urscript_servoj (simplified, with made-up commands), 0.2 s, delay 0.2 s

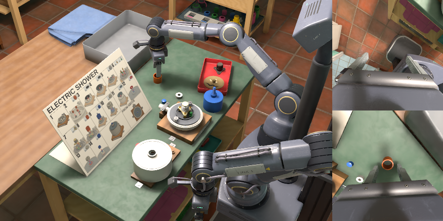R joints 1 62 21 40 -38 85 -31, 659 -176 67, 0 0 -100, 72 -69 0, 54. L joints 17 -37 -20 135 -30 70 -2, 130 370 113, 0 0 -100, 42 -91 0, 110. Torso joints 416. Base. Camera -177 1031 1277, 39 -59 -71, -84 -55 0
right: servoj([0.0111, 1.0760, 0.3663, 0.7029, -0.6662, 1.4841, -0.5329])
right: rq_move(130)
left: servoj([0.2997, -0.6433, -0.3526, 2.3624, -0.5276, 1.2252, -0.0322])
left: rq_move(0)
set_torso([0.416])
set_base([0.000, 0.000, 0.0000])

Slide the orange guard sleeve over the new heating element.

right: servoj([0.0293, 1.0917, 0.3581, 0.7487, -0.6688, 1.4247, -0.5214])
set_base([0.000, 0.000, 0.0005])
